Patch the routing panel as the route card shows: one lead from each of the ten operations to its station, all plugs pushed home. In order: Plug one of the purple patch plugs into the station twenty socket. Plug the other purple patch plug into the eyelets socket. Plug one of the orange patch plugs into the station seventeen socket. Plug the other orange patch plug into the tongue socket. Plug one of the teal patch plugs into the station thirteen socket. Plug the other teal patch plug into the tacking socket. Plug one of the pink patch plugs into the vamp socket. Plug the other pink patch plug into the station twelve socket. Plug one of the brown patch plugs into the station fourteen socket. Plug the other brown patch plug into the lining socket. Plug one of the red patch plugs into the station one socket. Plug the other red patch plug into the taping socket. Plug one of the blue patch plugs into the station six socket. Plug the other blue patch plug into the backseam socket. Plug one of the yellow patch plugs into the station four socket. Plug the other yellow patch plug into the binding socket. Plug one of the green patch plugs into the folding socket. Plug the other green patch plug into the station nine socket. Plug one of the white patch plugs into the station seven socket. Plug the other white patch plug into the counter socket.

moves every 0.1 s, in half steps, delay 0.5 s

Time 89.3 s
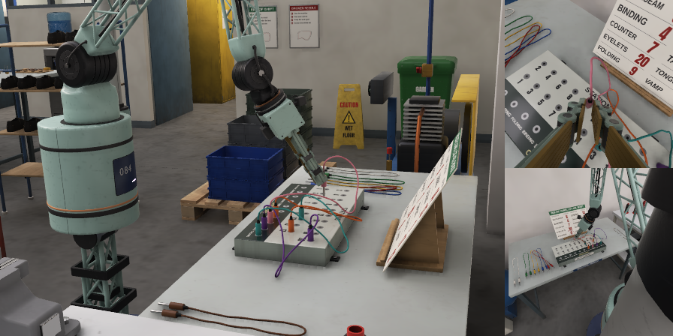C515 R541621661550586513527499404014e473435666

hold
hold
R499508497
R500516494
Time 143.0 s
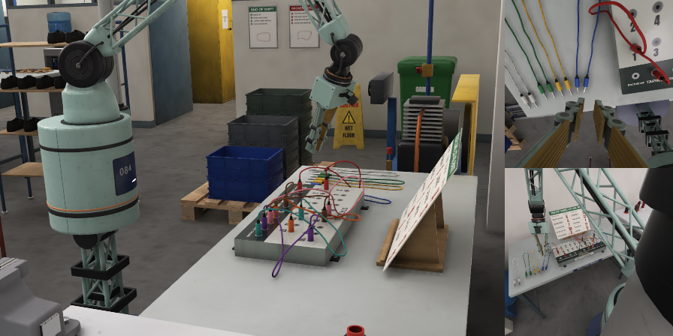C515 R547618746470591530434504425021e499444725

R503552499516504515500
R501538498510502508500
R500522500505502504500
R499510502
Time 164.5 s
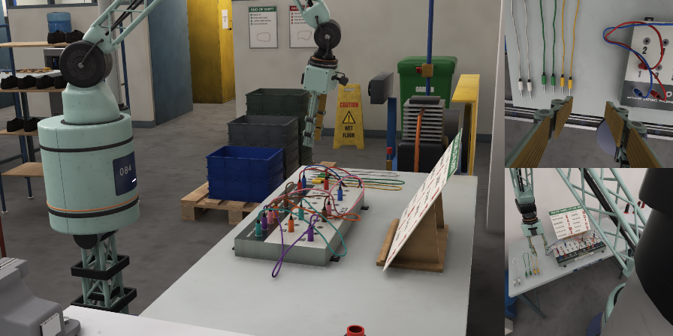C515 R548611754480597514462506408067e495438739

R509566510511500528500
R507566505510502530500
R504566500509502527500
R503562499508500524500
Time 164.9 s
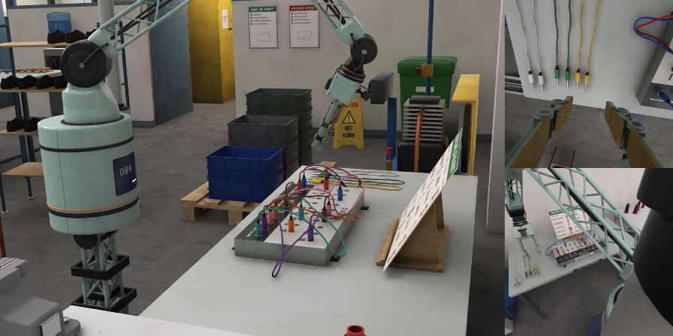C515 R554618765459589517465502406067e508457743

R500548500506500517500
R500536500505502510500
R498520499
hold
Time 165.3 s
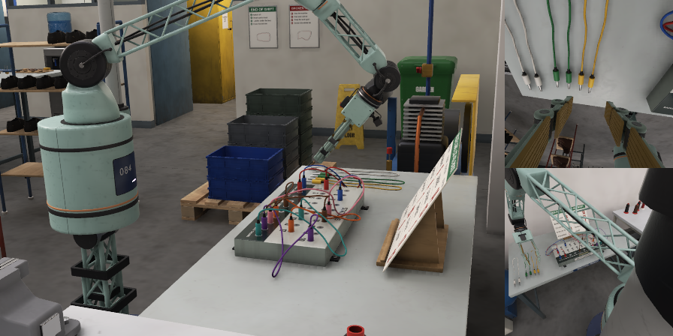C515 R557633767438575522466500406067e524492742

hold
hold
R496514500506502513463
R489526502511504526500
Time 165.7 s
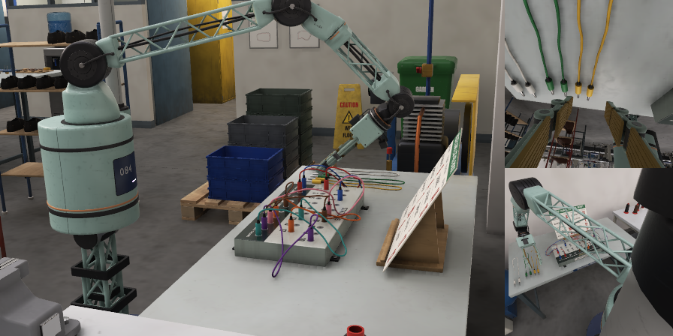C515 R557641767430567525466499406067e528508741

R493528502510504523460
R496508500505502510465
R498500499501502503500
hold
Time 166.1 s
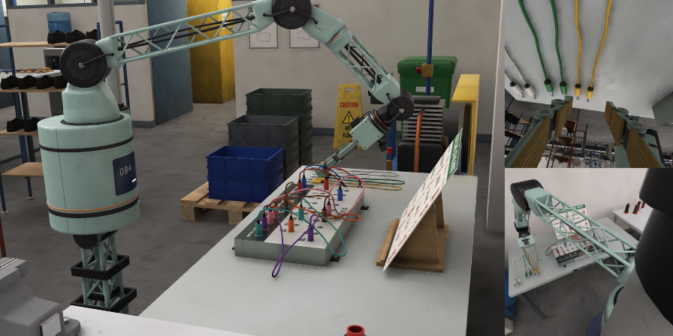C515 R557642767430567525466500406067e528507740

hold
hold
R497508501501500503500
R492526503505502510500
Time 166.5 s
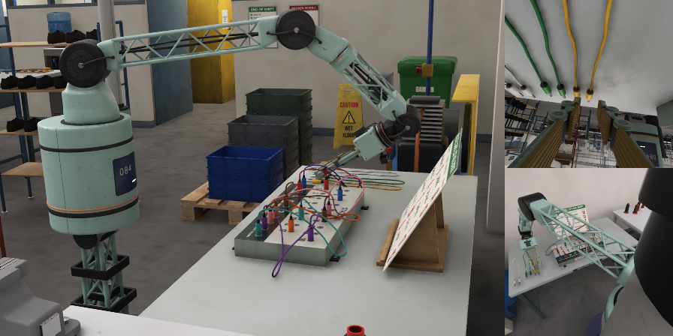C515 R556645768423556530464500407022e531523738

R490534505504502512500
R493526502
R497510503
hold
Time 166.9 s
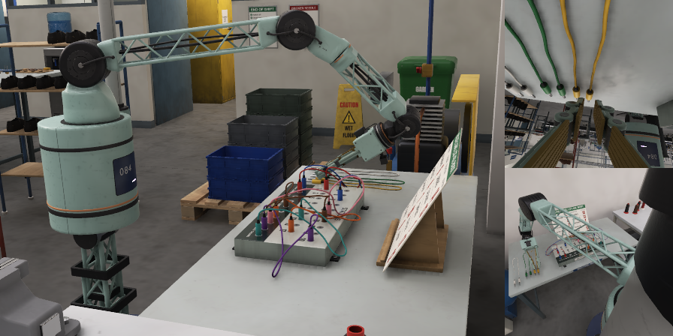C515 R556646767423556530463500407021e531523738

hold
hold
R500500500500500500490
R500500500500500500490
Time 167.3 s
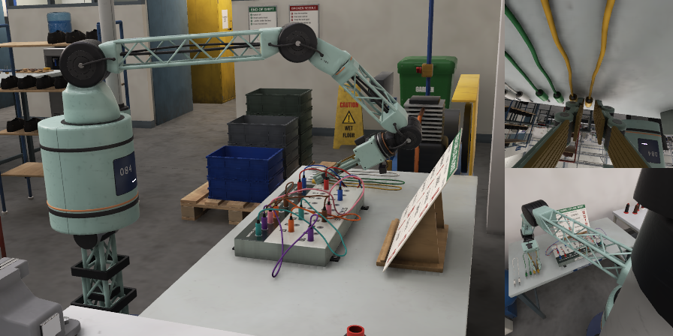C515 R555651768420550532463500407021e532533737

R500500500500500500490
hold
R500500500500500500485
hold
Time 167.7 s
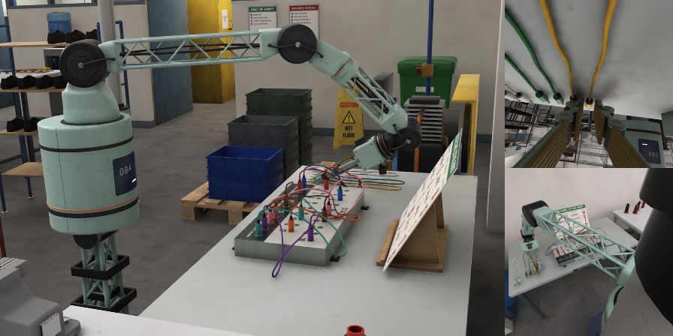C515 R555651768420550532463500407021e532533737

hold
hold
hold
hold
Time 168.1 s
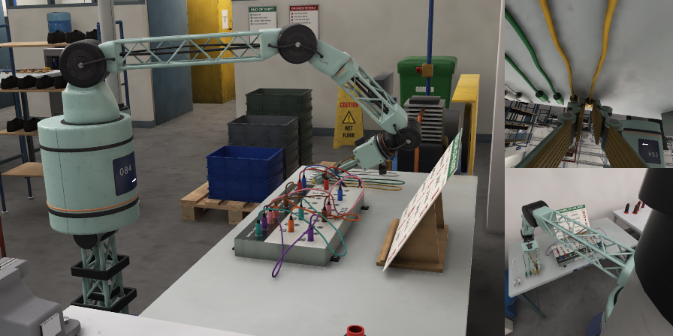C515 R555651768420550532463500407014e532533737

R500474500497500492500
R497448501494500487500
R497430503491498479500
R497428503488496476500
R497426503488494476500
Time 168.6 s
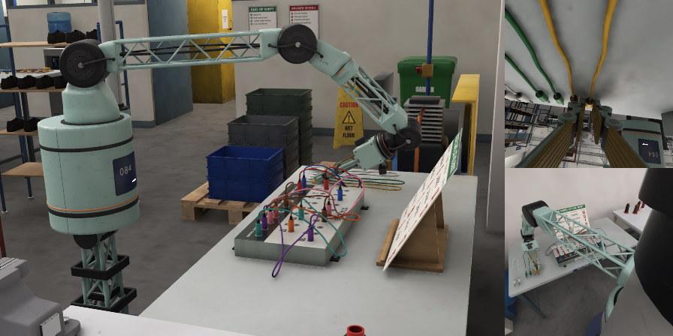C515 R555651768420550532463500407014e532533737

R497426503490494475500
R497426503490494475500
R494424498491496473500
R495424490492496471500
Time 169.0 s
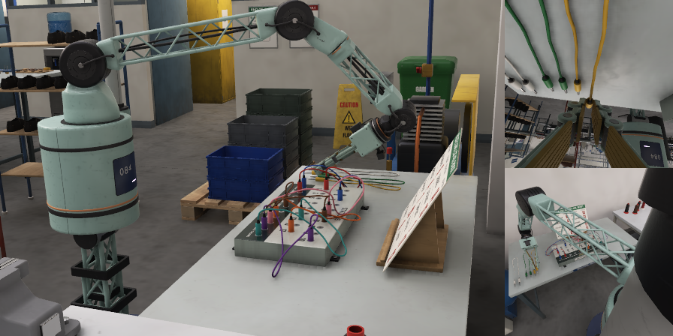C515 R554641769425559530462500407014e530516738

R499426480493498469500
R504434461493502469500
R506444440491504467500
R507462426492504465500
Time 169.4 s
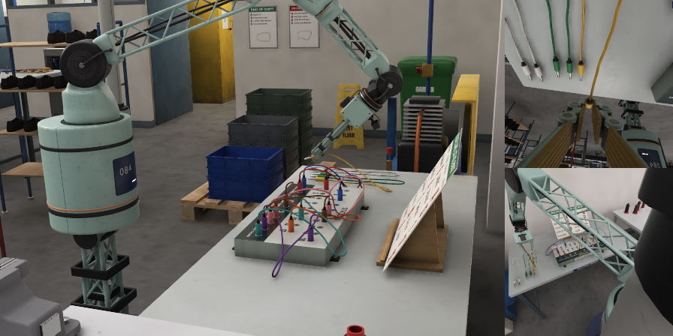C515 R553623769439576523465501406014e519478743

R509476420492504465500
R513486417490506466500
R510488414488506465500
R510490414488506463500
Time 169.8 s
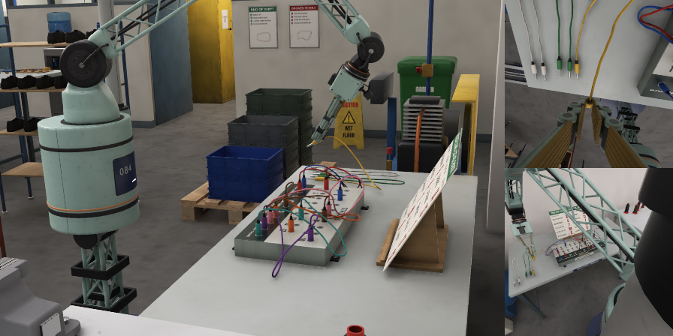C515 R553609761459589519465504407014e504450739

R510490414488506463500
R510492414486506465500
R509494416485504466500
R510496414483504466500
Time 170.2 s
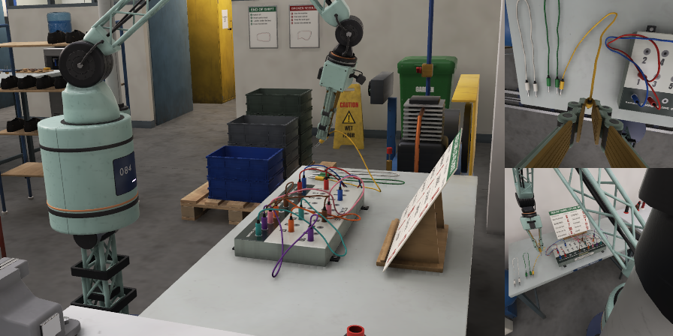C515 R555606745481597517462509408014e494437732

R511498414483506466500
R511504414481506467500
R513516415480504469500
R510546429478502472500
